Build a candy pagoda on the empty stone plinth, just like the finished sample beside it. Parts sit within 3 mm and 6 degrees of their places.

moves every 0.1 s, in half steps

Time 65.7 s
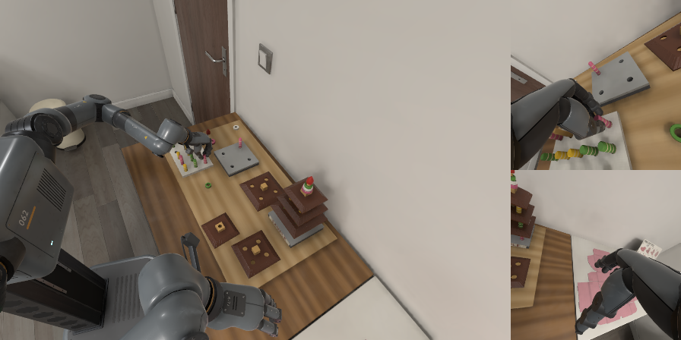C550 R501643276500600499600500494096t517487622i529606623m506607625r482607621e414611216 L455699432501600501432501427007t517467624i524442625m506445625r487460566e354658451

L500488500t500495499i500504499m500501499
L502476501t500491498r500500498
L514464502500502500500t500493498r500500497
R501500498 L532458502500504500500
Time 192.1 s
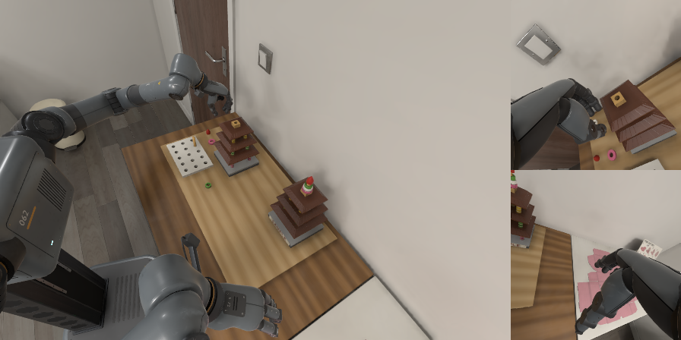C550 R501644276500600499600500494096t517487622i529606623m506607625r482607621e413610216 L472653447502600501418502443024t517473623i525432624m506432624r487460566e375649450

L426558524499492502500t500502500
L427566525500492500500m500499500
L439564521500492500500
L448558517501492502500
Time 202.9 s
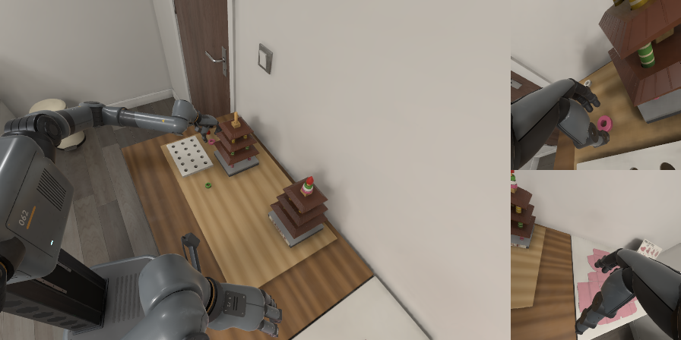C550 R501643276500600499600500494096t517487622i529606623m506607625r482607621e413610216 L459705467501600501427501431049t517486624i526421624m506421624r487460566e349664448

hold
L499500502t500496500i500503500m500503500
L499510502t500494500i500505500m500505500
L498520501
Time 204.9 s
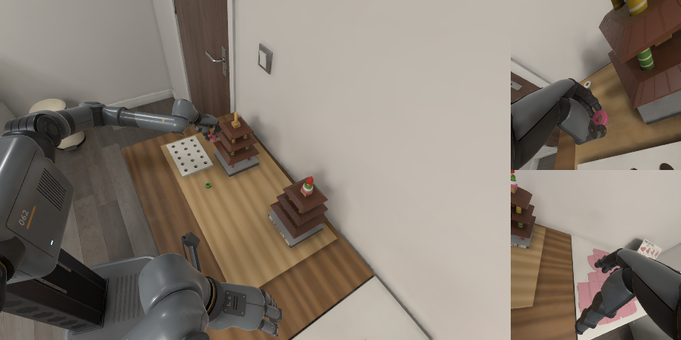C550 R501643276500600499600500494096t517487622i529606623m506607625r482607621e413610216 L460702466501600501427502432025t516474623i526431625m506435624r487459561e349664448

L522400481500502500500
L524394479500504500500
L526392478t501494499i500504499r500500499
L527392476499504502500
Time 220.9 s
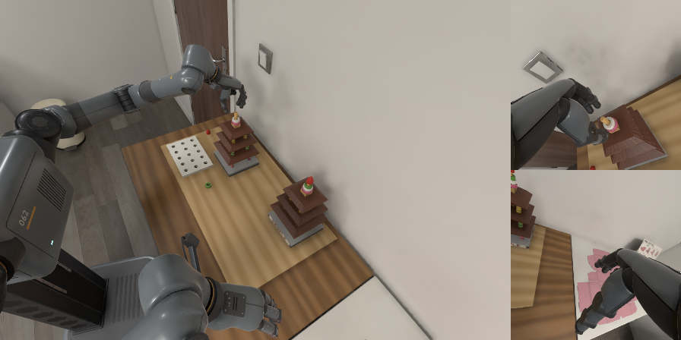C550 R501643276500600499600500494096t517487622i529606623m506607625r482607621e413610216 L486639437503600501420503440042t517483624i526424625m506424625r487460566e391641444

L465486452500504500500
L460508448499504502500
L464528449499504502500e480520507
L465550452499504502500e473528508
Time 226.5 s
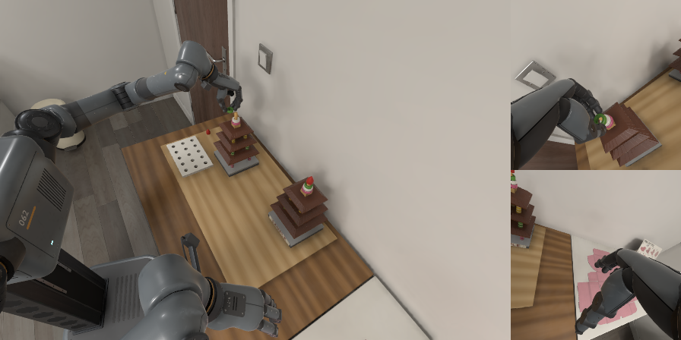C550 R500643276500600499600500494096t517487622i529606623m506607625r482607621e413610216 L485639436501600501412501452016t517473624i525438624m506442624r487458558e389640446

L522510533
L522518533
L513518520
L505514505
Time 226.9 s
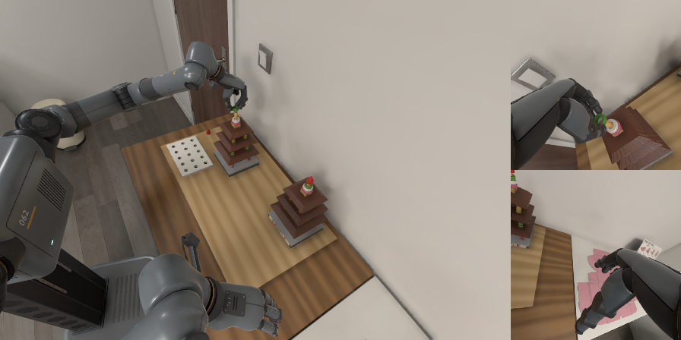C550 R501643276500600499600500494096t517487622i529606623m506607625r482607621e413610216 L489642441501600501412501452016t517473624i525438624m506442624r487458558e390640445

L501508498
hold
hold
hold
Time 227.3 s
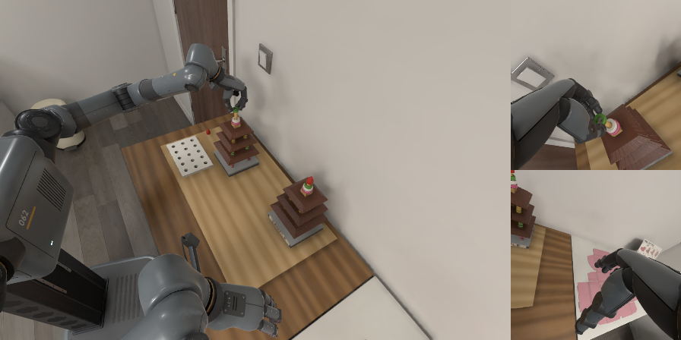C550 R500643276500600499600500494096t517487622i529606623m506607625r482607621e413610216 L489643441501600501412502452016t517473624i525438624m506442624r487458558e389641445

L501502502
hold
L502504501
L500506500
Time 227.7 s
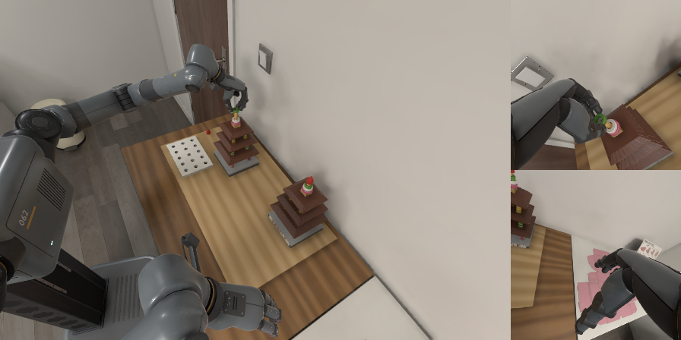C550 R500643276500600499600500494096t517487622i529606623m506607625r482607621e413610216 L489643441501600501412502452016t517473624i525438624m506442624r487458558e389641445

L500508500
L500510500
L500518500
L498524501
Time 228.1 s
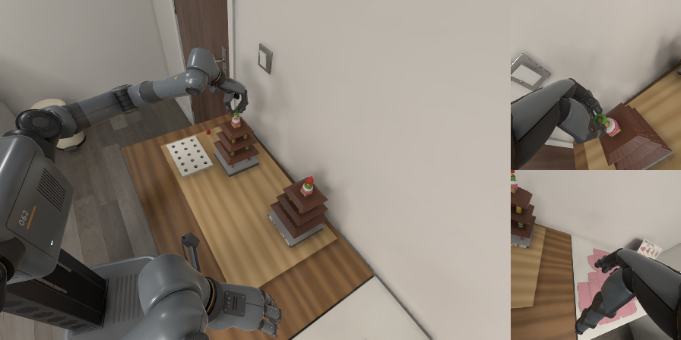C550 R500643276500600499600500494096t517487622i529606623m506607625r482607621e413610216 L489647441501600501412502452016t517473624i525438624m506442624r487458558e389642445

L498526501e486506507
L499524502501500498500
L499520502
L500512500
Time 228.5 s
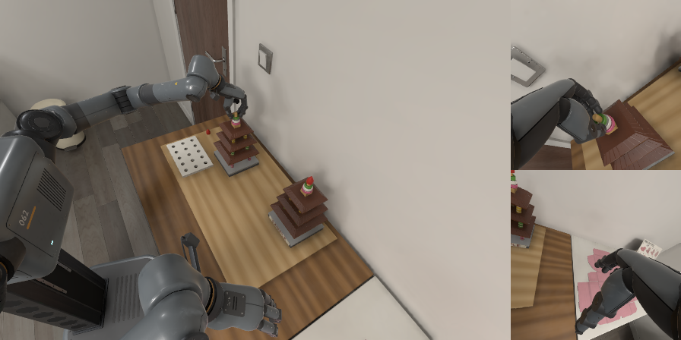C550 R500643276500600499600500494096t517487622i529606623m506607625r482607621e413611216 L489651442502600501412502452017t517473624i525438624m506442624r487458558e386644446

hold
hold
L501500498
hold
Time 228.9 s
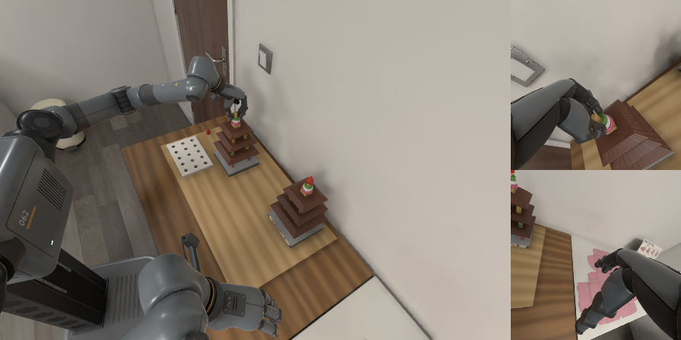C550 R500643276500600499600500494096t517487622i529606623m506607625r482607621e413610216 L489652441502600501412502452017t517473624i525438624m506442624r487458558e386644446

Lt500495499i500502500
Lt500498500i500501500m500501500
Lt500501500i500499500m500499500
Lt500501500m500499500
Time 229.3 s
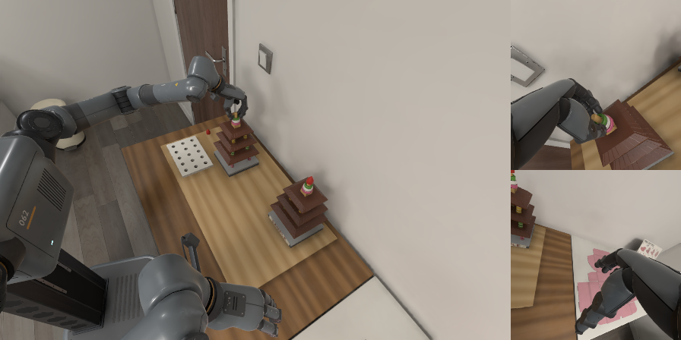C550 R501643276500600499600500494096t517487622i529606623m506607625r482607621e413611216 L489652441502600501412502452018t517474624i525437624m506441625r487458558e386644446

Lt500502500i500498500m500498500
Lt500502500i500497500m500497500
Lt500505500i501494500m500493500r500501501
Lt500506500i501492500m500487500r500501505
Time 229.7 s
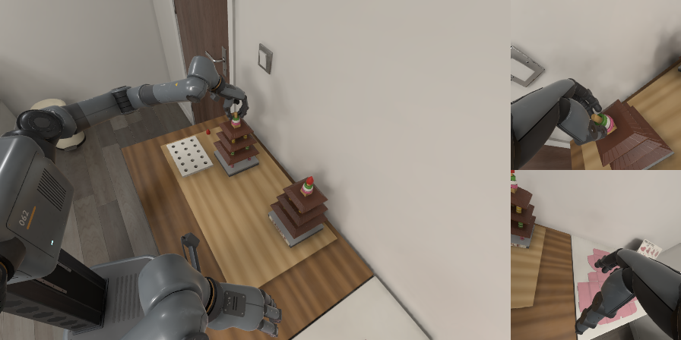C550 R501643276500600499600500494096t517487622i529606623m506607625r482607621e413611216 L489652441502600501412502452027t517478624i525432624m506436625r487458559e386644446

Lt500504500r500501505
Li500496500r500501506
Lr500501504
hold
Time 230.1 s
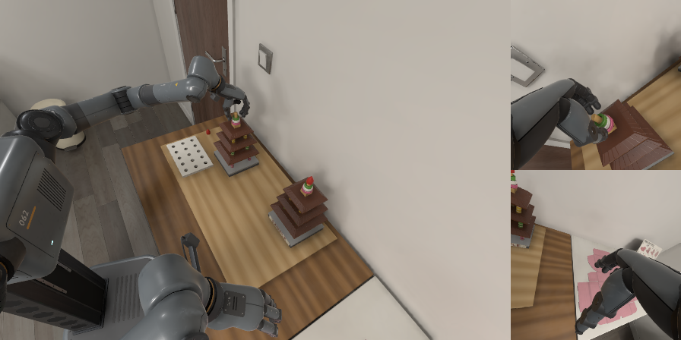C550 R501643276500600499600500494096t517487622i529606623m506607625r482607621e413611216 L489652441502600501412502452037t516481624i526427624m506427625r487460565e386644446

L500498500r500500502
L500488500t500499500
L498472501
L491452510500498500500
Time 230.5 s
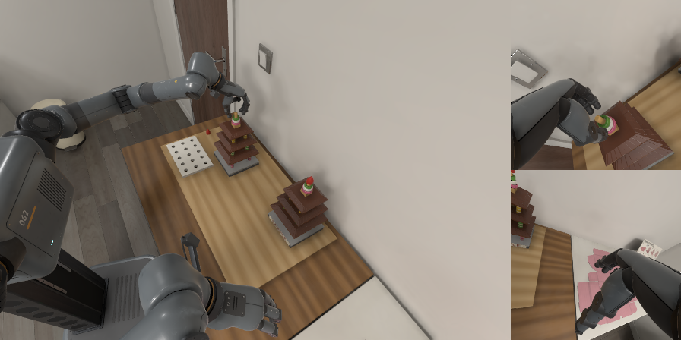C550 R501643276500600499600500494096t517487622i529606623m506607625r482607621e413611216 L489649441502600501412502452037t517480624i526427624m506427625r487460567e387643446

L482440520500496500500
L472454528500496500500
L469478533500496500500
L470498536
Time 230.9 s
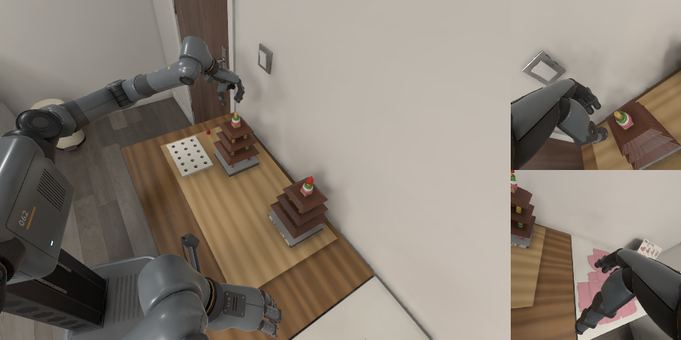C550 R500643276500600499600500494096t517487622i529606623m506607625r482607621e413611216 L483640448502600501414502449037t517480624i526427624m506427625r487460567e385639448

L471510534500498500500
L464532542499496502500
R500500500 L456554551499494502500
L451572553500494500500
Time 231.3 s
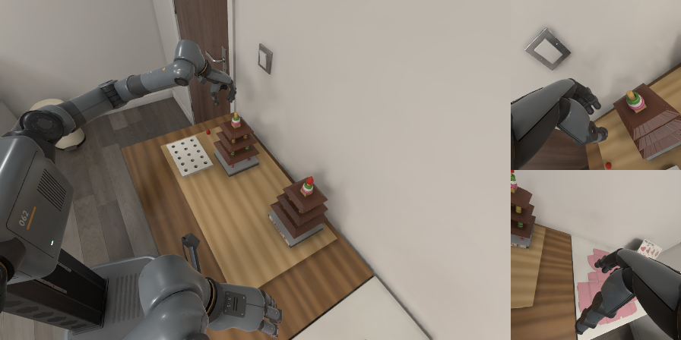C550 R501643276500600499600500494096t517487622i529606623m506607625r482607621e413611216 L475648458502600501415502447037t517480624i526427624m506426625r487460567e375642452

L453582552500494500500
L456586549502494501500e429520510
L459584545502494501500
R501500498 L465578538499494502500
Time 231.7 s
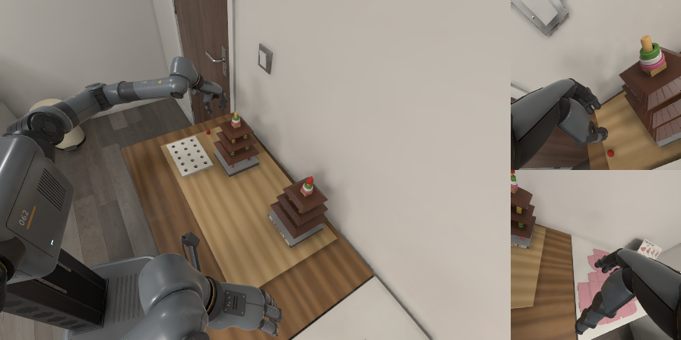C550 R501643276500600499600500494096t517487622i529606623m506607625r482607621e413610216 L465667468501600502418502443037t517480624i526427624m506426625r487460567e359647454

L470574536500494500500
L468580537500494500500
L462588542500494500500
L462590544500494500500
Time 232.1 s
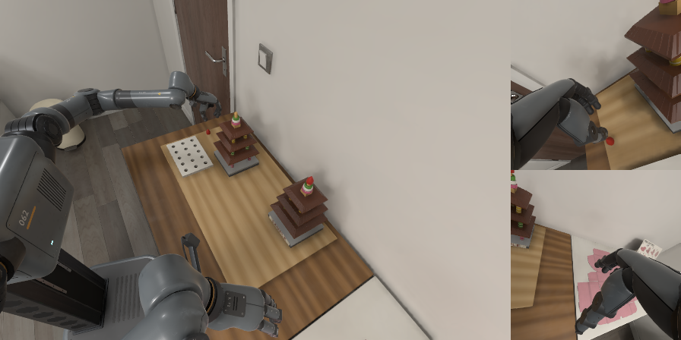C550 R501643276500600499600500494096t517487622i529606623m506607625r482607621e413610216 L459682475501600501420502440037t517480624i526427624m506426625r487460567e349653453

L462588542500494500500
L471574532500494500500
L480556522
L491536510
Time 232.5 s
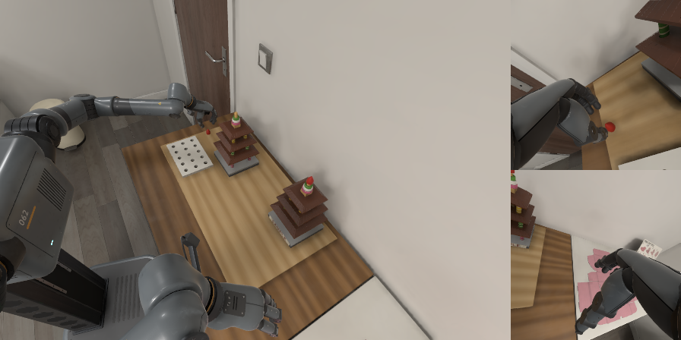C550 R501643276500600499600500494096t517487622i529606623m506607625r482607621e413610216 L452698482501600501422502437037t517480624i526427624m506426625r487460567e343658451

L498520501
L500508500
hold
hold
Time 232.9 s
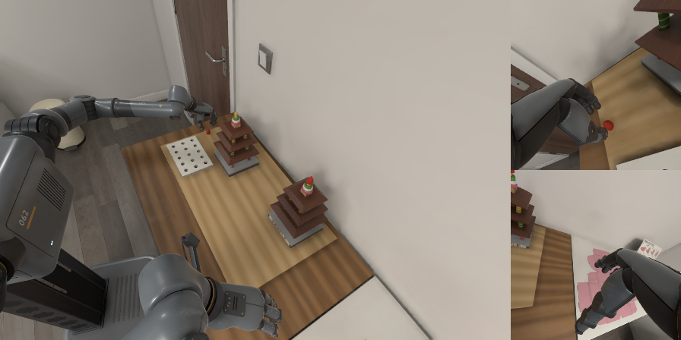C550 R501643276500600499600500494096t517487622i529606623m506607625r482607621e413610216 L452701483501600501422502437037t517480624i526427624m506426625r487460567e343659450

L500514500499500502500t500496500i500502500m500503500
L499530502t500494500i500504500m500505500
L499538502t500494500m500505500
L497536503499498502500t500495500i500504500m500505500
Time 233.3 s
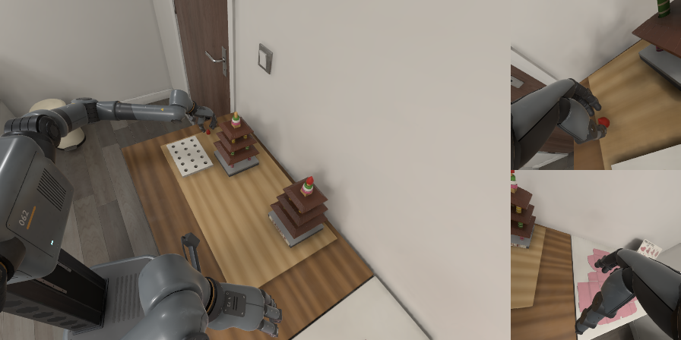C550 R501643276500600499600500494096t517487622i529606623m506607625r482607621e413610216 L452706483500600501422501437028t517475624i526430624m506431625r487460567e344661450

L498526501t500495500i500504500m500505500
L500514500t500496500i500504500m500505500
R500500500 L498506499t500495500i500504500m500506500
L498502499t500495500i500504500m500506500
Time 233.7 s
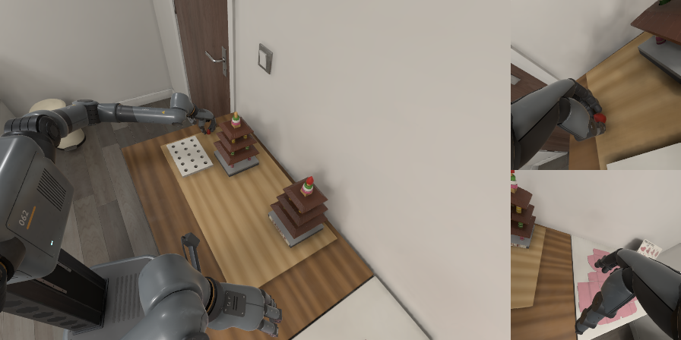C550 R501643276500600499600500494096t517487622i529606623m506607625r482607621e413610216 L452710483500600501423500436017t517470624i525435624m506437625r487460567e344662449

L500500500t500495500i500504500m500506500
Lt500500499i500499500m500506500
Lt501496499i500501500m500502499
L500498500t501493498i500502499r500500497
